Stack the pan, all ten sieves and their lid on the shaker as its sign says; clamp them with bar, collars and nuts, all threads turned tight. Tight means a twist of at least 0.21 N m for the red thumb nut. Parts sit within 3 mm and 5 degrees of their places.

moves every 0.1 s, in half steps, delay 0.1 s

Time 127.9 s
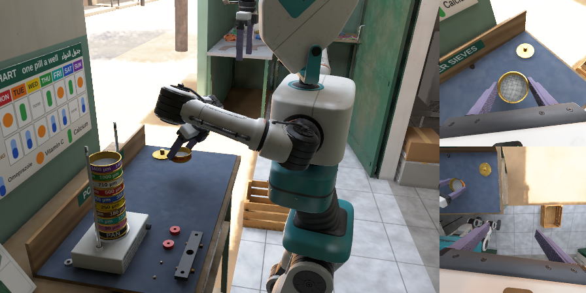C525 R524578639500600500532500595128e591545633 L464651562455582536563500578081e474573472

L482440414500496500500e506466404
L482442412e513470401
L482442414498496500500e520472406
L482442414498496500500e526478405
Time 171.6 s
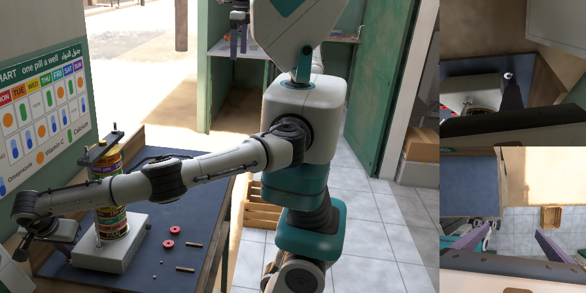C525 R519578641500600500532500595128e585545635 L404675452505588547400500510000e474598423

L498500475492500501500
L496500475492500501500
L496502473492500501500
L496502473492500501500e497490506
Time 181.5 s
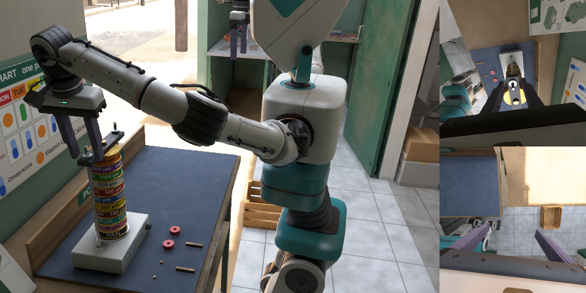C525 R519578641500600500532500595128e585545635 L427596444504597524401500517048e493558411

L519448497464500506500e511450530
L552456507469500505500e532460503
L581474514479500503500e537490472
L594492518e534516453
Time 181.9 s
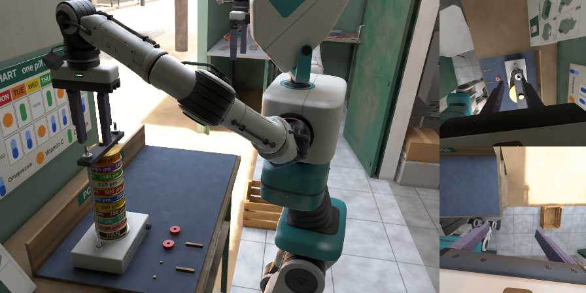C525 R519579641500600500532500595128e585545635 L434587445500600502401500517048e495550415

L598506523
L597518526
L590536529e519542459
L580556530e506556463
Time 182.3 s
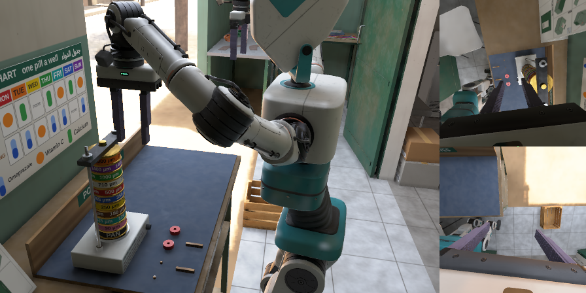C525 R519578641500600500532500595128e585545635 L455589450499600499401499517048e503554405

L560576528e499558469
L538590527
L522598524
L512600522
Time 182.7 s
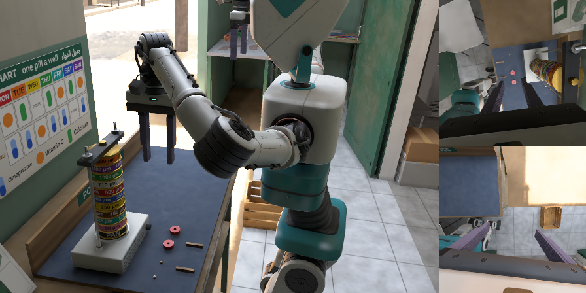C525 R519578641500600500532500595128e585545635 L466606456500600499401500517048e504565398

L507602521
L505602519
L503600519
L503600517
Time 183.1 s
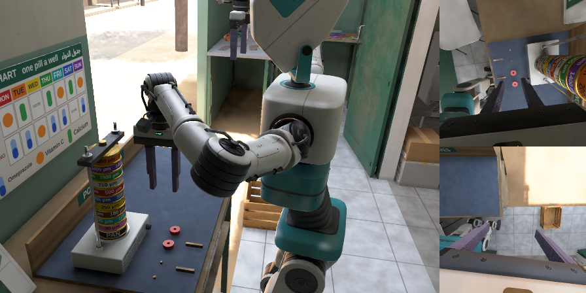C525 R519578641500600500532500595128e585545635 L468629460501600500401501517048e503574396

L502602514
L502602511e490532500
L501600506e490536500
L501598504e489534502
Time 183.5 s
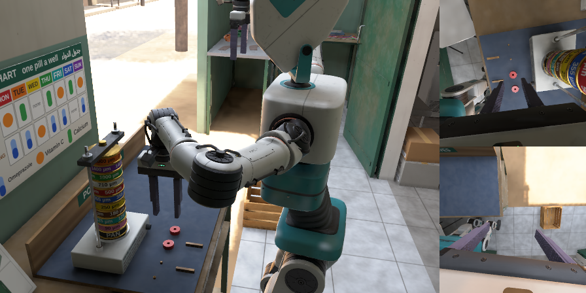C525 R519578641500600500532500595128e585545635 L468651463501600500401501517048e500580396

L500588502e492530501
L500570500e494524501
L500546500500500502500e496518499
L500520500e498510500
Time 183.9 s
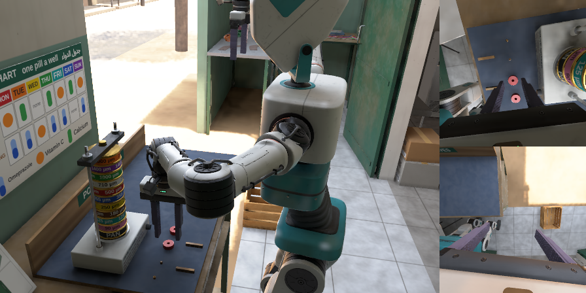C525 R518578641500600500532500595128e585545635 L468669463501600500401501517048e498586396

hold
hold
hold
L498514500
L498528502
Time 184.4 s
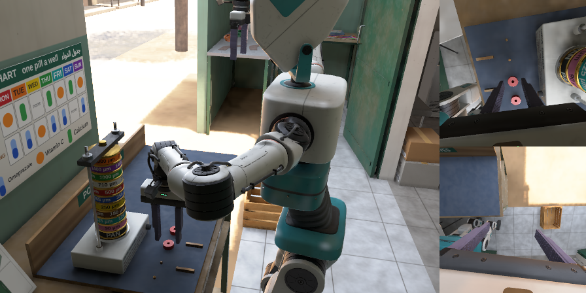C525 R519578641500600500532500595128e585545635 L468670464500600500401500517048e498587396

L498532500
L500526500
L500514500
hold
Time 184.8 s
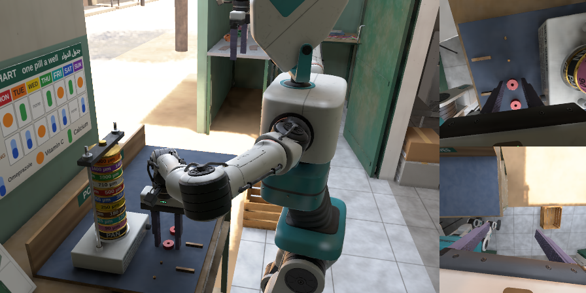C525 R518578641500600500532500595128e585545635 L468676464500600500401500517048e496588397

hold
L500500500500500500460
L500500500500500500460
L500500500500500500460
hold
L500500500500500500469
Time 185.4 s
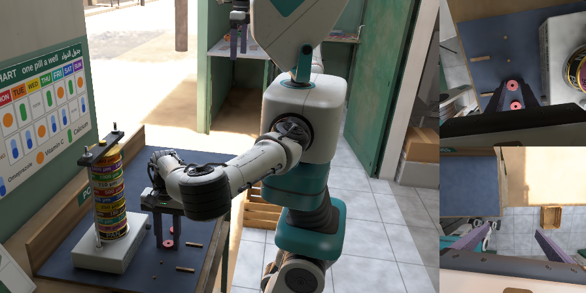C525 R519578641500600500532500595128e585545635 L468676464500600500401500517031e496589397

hold
L500496500
L500474502
L500446500
L498422498500496500500
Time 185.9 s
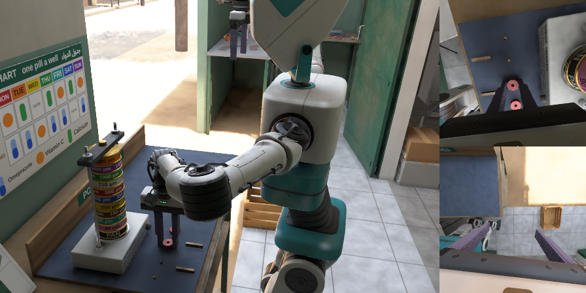C525 R518578641500600500532500595128e585545635 L468674464500600500401500517031e496588397

L497408493500492500500
L494402489500486500500
L492402485500480498500
L489402480500476498500
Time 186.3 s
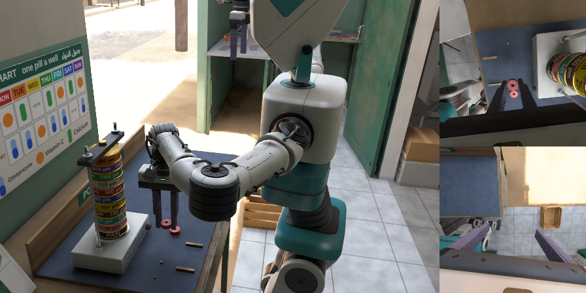C525 R519578641500600500532500595128e585545635 L467655462499600500401499511031e500586394

L488402478498474500500
L488402478498472500500e502474502
L488404478498472500500
L488404478500472500500
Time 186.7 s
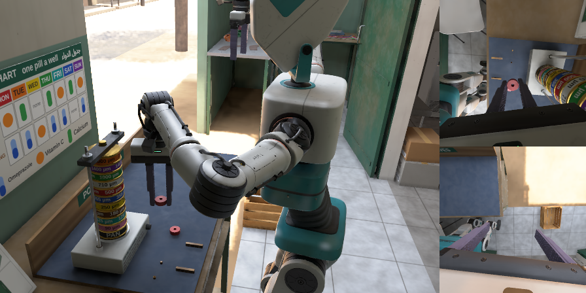C525 R519578641500600500532500595128e585545635 L465636458500600500400500494031e502582394

L490406478500472500500
L489412480498476500500
L489422484498478500500e496460513
L489424484498478500500e508442513
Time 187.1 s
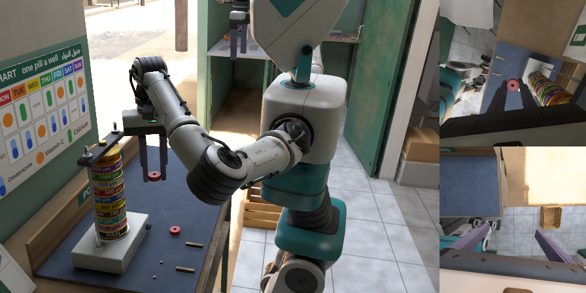C525 R519578641500600500532500595128e585545635 L463615453500600501404500473031e501577396

L487416482500476500500e522424514
L475412478500472500500e525416520
L455420476500468502500e513422533
L435438479498466502500e497434542
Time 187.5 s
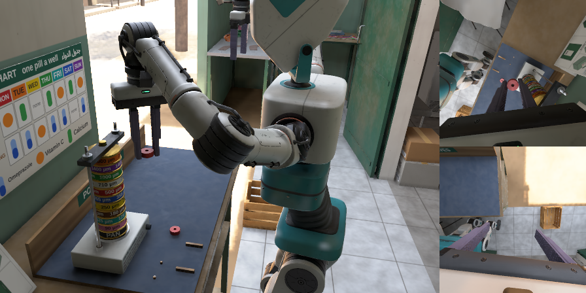C525 R519578641500600500532500595128e585545635 L459595449501600501411501454031e504562399

L416462484498466502500e480450549
L405486488500468502500e467466553
L404502492500472502500
L414508494500476502500
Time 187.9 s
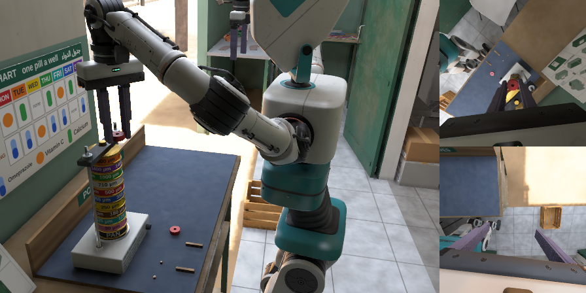C525 R519578641500600500532500595128e585545635 L442585445501600500426501433031e500550410

L432510495498482502500
L454510496498490502500
L478506500500496502500
hold
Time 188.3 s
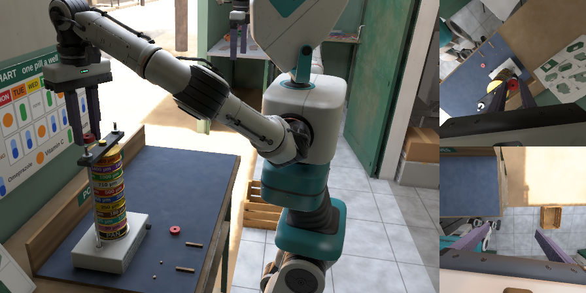C525 R518578641500600500532500595128e585545635 L429587444501600500436500423031e492548420

hold
hold
hold
hold
hold
